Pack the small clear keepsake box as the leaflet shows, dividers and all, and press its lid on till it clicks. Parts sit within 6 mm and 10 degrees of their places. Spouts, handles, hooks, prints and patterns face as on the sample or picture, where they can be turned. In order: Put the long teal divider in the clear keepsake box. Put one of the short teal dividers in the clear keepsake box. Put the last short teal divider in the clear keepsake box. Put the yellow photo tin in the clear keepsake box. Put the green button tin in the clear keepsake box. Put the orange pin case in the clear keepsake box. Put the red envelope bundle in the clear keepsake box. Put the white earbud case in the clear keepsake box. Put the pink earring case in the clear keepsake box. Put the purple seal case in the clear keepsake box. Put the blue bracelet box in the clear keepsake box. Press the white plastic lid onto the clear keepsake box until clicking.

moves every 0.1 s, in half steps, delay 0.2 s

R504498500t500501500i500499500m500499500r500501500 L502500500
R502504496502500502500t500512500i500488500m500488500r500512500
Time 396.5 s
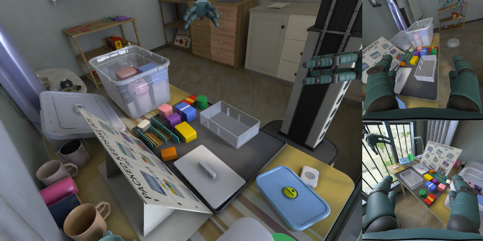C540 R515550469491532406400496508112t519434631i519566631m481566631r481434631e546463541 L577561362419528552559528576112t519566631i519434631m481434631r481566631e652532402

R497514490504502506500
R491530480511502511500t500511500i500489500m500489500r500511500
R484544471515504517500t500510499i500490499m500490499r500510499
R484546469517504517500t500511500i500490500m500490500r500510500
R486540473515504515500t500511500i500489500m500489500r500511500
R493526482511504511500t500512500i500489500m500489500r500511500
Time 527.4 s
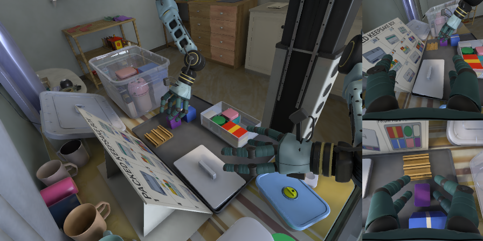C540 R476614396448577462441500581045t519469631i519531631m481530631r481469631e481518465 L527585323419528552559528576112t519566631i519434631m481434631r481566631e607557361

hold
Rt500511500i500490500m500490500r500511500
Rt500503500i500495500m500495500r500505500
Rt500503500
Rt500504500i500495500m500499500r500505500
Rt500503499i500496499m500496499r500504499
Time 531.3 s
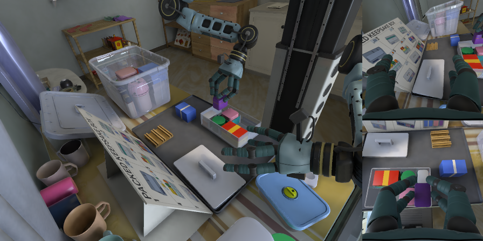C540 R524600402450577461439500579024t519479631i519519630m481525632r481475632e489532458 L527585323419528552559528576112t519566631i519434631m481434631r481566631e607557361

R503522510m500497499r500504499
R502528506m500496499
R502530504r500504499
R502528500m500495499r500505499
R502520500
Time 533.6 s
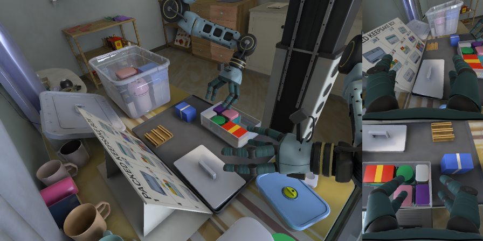C540 R524605403450577461438500579080t519451632i519547632m481547631r481453632e489532460 L527585323419528552559528576112t519566631i519434631m481434631r481566631e607557361

R379504523
R377506523
R381506523
R403504517
R431502514
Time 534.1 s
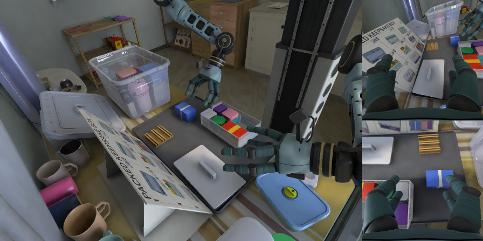C540 R498605408450577461438500579089t519447631i519553631m481553631r481447631e483517473 L527585324419528552559528576112t519566631i519434631m481434631r481566631e607557361

R462500508
hold
hold
hold
hold
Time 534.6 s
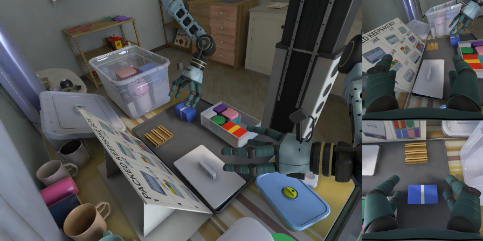C540 R489605410450577461438500579089t519447631i519553631m481553631r481447631e482512477 L527585324419528552559528576112t519566631i519434631m481434631r481566631e607557361

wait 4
R502510500498498500500e497504488
R504524498
R502536498500498502500
R504540498
R502536500
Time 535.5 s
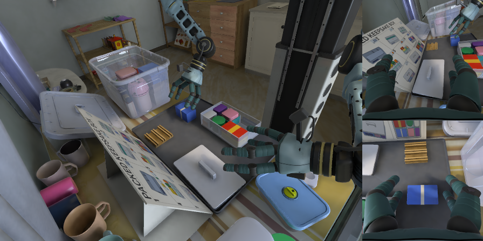C540 R489609409450577460438501578089t519447631i519553631m481553631r481447631e482514475 L527585324419528552559528576112t519566631i519434631m481434631r481566631e607557361

R502528502
R502516500
hold
hold
hold
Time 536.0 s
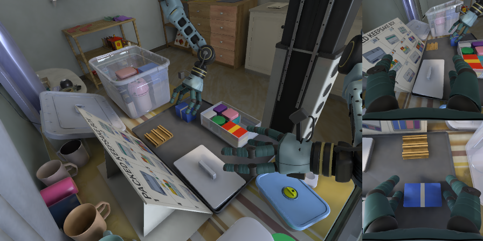C540 R489614409449576460438500578089t519447631i519553631m481553631r481447631e482517472 L527585324419528552559528576112t519566631i519434631m481434631r481566631e607557361

Rt500505500i500495500m500495500r500505500
Rt500510500i500489500r500510500
Ri500490500m500495500
Rt500504500i500496500m500495500r500504500
Ri500501500m500499500r500500499
Rt500503500i500496500m500493501r500505500
Rt500507500i500489500m500487501r500512500
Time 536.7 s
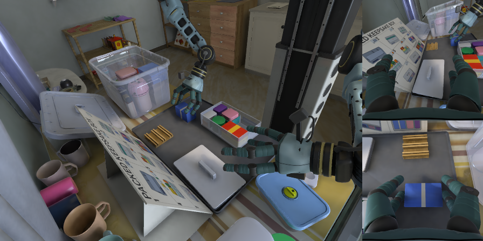C540 R489614409450576460438500578072t519456631i519545632m481548631r481454631e482517472 L527585323419528552559528576112t519566631i519434631m481434631r481566631e607557361

Rt500511500i500482499m500481500r500519500
R502496502i500486499
R502482502t500495500i500506500m500496500r500503500
R502462502m500495500r500503500
R502430500
R506404496m500493500r500505500
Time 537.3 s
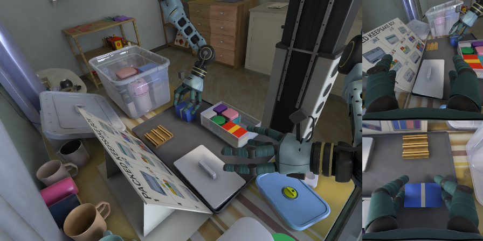C540 R489613409450577460438500578055t519463631i519534631m481546631r481455631e482516473 L527585323419528552559528576112t519566631i519434631m481434631r481566631e607557361

R529398484r500506500
R560412467m500492500r500507500
R591446449m500491499
R611480438r500508500
R622502433m500490499r500509500
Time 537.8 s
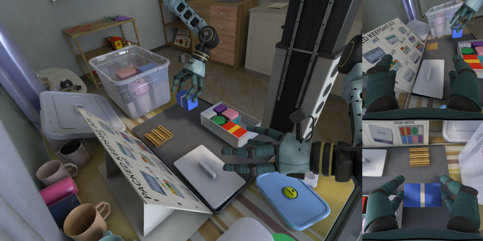C540 R497594405450577460438500578068t519457631i519542632m481546631r481454631e481512475 L527585324419528552559528576112t519566631i519434631m481434631r481566631e607557361

R626512431r500510500
R626512431498502500500m500490500r500511500
R626512431m500489500
R624512433r500512500
R619512437m500488500r500513500
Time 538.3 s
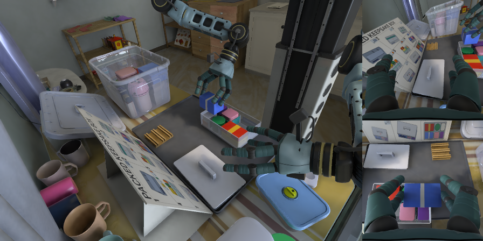C540 R520595391449576460438500579068t519457631i519542632m481545630r481454631e488532449 L527585323419528552559528576112t519566631i519434631m481434631r481566631e607557361

R597510449
R572506462m500487500r500514499
R541502480r500515499
Rm500486500r500515499
Rr500515499
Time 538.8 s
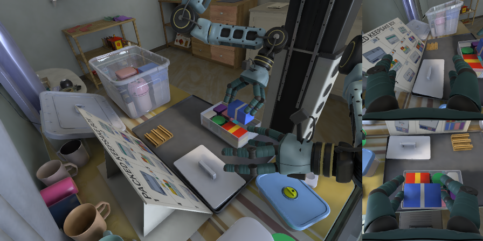C540 R542598379449576460439500579068t519457631i519542632m481545630r481455631e503543434 L527585323419528552559528576112t519566631i519434631m481434631r481566631e607557361

Rm500485500r500516499
Rm500484500
Rm500483500r500516499
Rr500517499
Rm500482500
